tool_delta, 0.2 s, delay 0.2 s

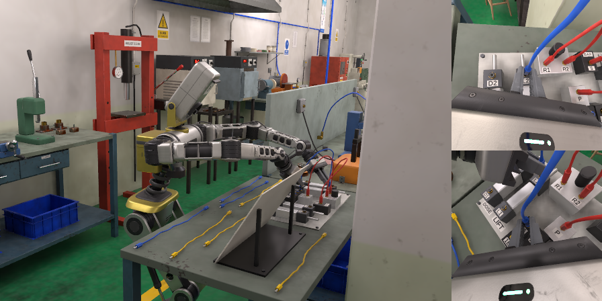R 362 588 1964, 60 71 37, 52 0 -85, 13. L 496 588 1992, 51 70 -49, -69 0 -72, 13. Base. Camera 672, 1 22 98, 100 -4 0

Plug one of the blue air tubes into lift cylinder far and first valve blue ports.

R495499506500500500487 L494500506500500500487 B500500500
